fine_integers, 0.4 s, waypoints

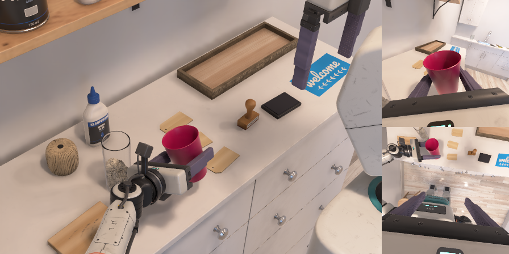R 296 -76 430, 0 0 -100, 0 -100 0, 128. L 517 12 109, 23 -93 -29, -89 -33 32, 75. Camera -77 648 980, 51 -54 -67, -70 -71 3
29556,-7588,43024,-31390,9,-15,12800,51719,1222,10879,17595,-9363,9934,7536

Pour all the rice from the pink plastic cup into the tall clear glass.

29543,-7590,43024,-31391,9,-19,12800,51623,878,6241,17415,-12097,12357,7284
